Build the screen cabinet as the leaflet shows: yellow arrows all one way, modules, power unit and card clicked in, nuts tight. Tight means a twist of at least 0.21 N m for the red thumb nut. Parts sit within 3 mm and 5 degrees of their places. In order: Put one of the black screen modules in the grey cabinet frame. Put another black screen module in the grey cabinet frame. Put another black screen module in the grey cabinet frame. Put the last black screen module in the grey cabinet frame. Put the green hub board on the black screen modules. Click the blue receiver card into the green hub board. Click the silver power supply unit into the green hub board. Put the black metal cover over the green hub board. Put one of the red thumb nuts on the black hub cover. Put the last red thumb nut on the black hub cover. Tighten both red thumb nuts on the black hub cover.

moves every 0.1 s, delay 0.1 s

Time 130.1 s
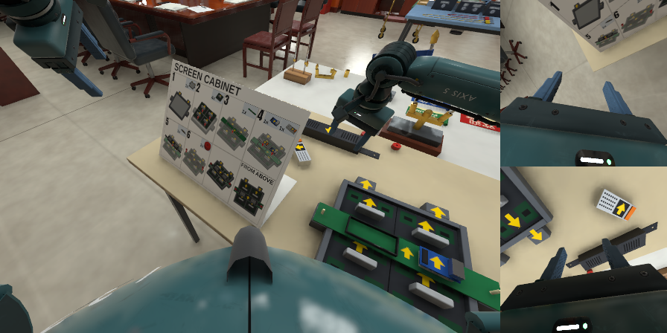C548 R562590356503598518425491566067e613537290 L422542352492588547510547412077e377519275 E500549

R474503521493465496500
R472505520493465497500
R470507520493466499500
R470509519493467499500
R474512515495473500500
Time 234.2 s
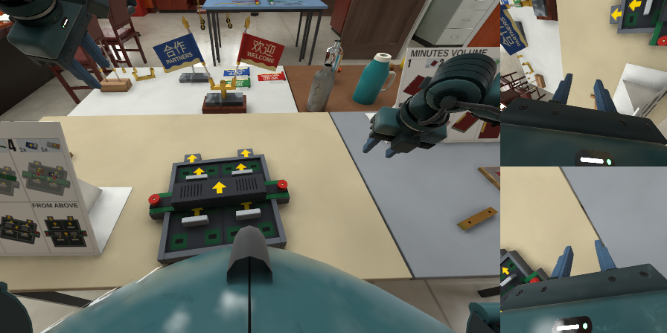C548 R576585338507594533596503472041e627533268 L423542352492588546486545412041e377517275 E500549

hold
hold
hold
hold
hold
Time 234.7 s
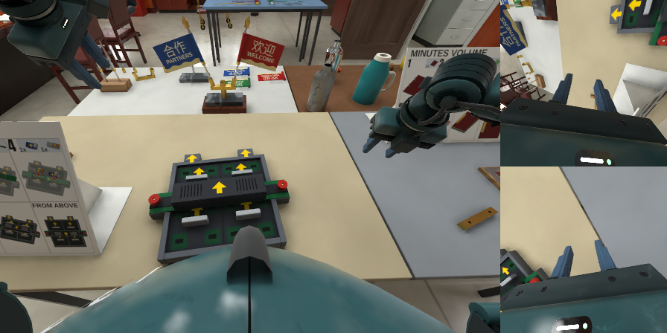C548 R576585338507594533596503472041e627533268 L423542352492588546486545412041e377517275 E500549

done
